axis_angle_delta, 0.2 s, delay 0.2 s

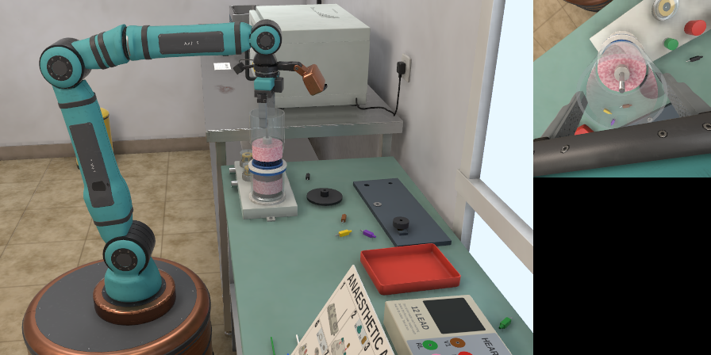R 492 38 287, 0 0 -100, 9 100 0, 99. Base. Camera 685 -1605 849, -11 90 -41, 99 11 -1

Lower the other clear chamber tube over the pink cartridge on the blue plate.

position: 0.0 0.0 -1.7; gripper: 9.7
base: 0.0 0.0 0.0
